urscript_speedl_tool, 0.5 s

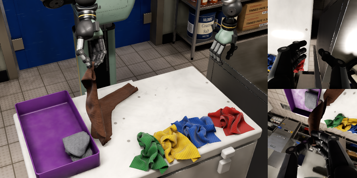R -145 610 951, 8 77 -64, 77 36 53, 0, tips 0 -6 143, 23 5 144, 0 12 147, -23 4 145. L 392 778 1259, 1 100 1, 90 -1 43, 34, tips 0 26 145, 23 -25 147, 0 -25 147, -23 -25 147. Base. Camera 1780, 0 60 80, 100 0 0

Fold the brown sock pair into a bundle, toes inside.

speedl(in_tool([0.098, 0.060, 0.006, 0.03, 0.09, 0.07]), a=5) # right
rq_move(255) # right
set_thumb([0.000, 0.000, 0.000]) # right
set_index([0.000, 0.000, 0.000]) # right
set_middle([0.000, 0.000, 0.000]) # right
set_ring([0.000, 0.000, 0.000]) # right
speedl(in_tool([0.000, 0.000, 0.000, 0.00, 0.00, 0.00]), a=5) # left
rq_move(187) # left
set_thumb([0.000, 0.000, 0.000]) # left
set_index([0.000, 0.000, 0.000]) # left
set_middle([0.000, 0.000, 0.000]) # left
set_ring([0.000, 0.000, 0.000]) # left
set_base([0.000, 0.000, 0.000])
